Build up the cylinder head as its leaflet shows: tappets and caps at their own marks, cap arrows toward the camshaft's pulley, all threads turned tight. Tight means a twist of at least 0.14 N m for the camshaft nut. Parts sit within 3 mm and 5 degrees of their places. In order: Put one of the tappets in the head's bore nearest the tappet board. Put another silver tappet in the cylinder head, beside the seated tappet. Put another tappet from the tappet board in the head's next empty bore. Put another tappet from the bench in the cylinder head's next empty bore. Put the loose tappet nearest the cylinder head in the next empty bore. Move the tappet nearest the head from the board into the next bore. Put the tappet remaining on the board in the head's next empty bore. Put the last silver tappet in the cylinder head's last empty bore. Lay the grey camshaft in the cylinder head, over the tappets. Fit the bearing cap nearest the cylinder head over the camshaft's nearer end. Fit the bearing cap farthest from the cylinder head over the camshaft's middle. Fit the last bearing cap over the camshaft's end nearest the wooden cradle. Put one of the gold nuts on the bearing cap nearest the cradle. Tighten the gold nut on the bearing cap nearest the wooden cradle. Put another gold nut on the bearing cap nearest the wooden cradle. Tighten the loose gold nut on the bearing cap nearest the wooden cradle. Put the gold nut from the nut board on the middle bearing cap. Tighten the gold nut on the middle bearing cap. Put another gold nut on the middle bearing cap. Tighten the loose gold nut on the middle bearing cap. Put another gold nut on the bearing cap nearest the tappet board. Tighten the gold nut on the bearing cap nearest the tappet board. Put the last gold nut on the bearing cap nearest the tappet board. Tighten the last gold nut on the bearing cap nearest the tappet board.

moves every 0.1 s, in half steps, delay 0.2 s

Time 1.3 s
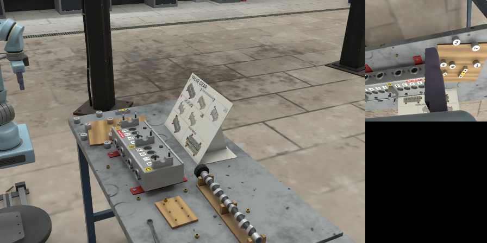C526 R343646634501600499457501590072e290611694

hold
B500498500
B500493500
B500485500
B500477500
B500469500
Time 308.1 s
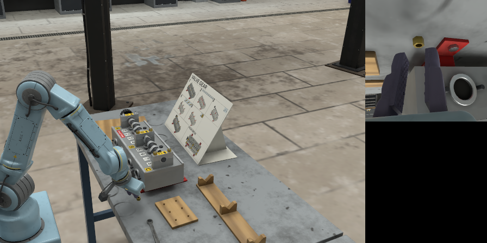C526 R460724558524591535418500557020e395616537

R511528515
R507518508
hold
R500500500499500498500
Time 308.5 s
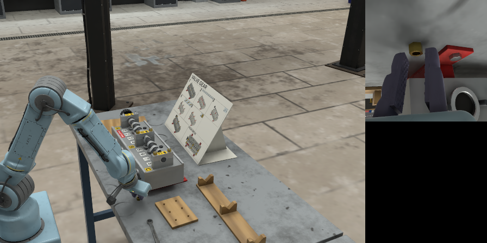C526 R464731562520591537412500548020e404621536

hold
hold
R500498500500500500480
hold
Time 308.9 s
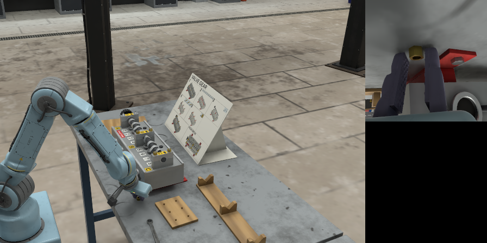C526 R464732563521591537412500548020e405621536

R500500500
hold
hold
hold
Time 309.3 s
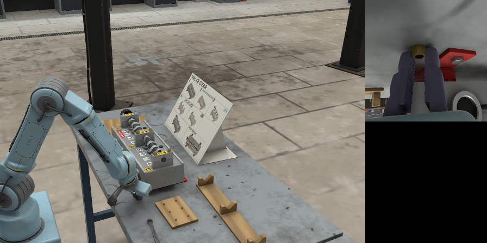C526 R464731563521591537412500548013e404621536

R500496500
R497474497
R496446495500498500500
R496416499
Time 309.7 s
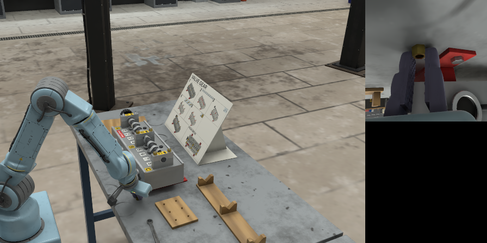C526 R464731563521591537412500548012e404621536

R498396507498496501500
R499388509498496501500
R500384513500494500500
R498388520498490501500
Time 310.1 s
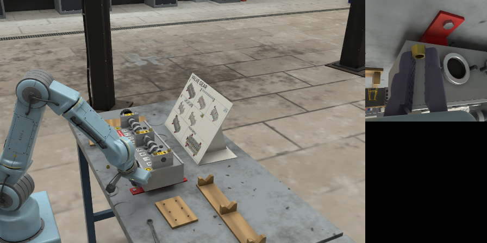C526 R463714563520591537412501547012e391615540

R494396533496484501500
R485420561494474502500
R479448588492462502500
R476474604492454502500
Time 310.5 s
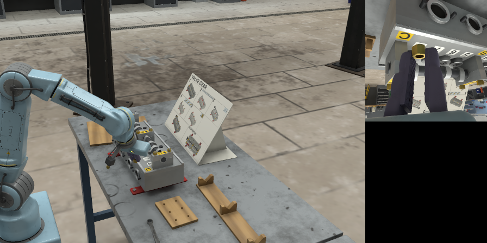C526 R462690567517592536408502540012e378612542

R473492609492450502500
R471500616494448502500
R471502616496448501500
R470502614499448503500
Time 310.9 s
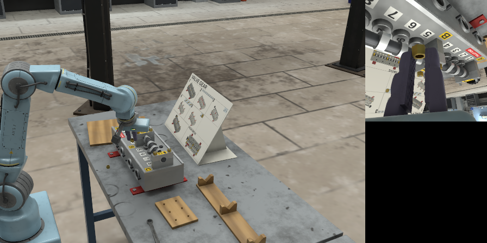C526 R456682588504594534400502508012e380612546

R471502616499448504500
R471500616501450504500
R470500614503450503500
R470500612506450505500
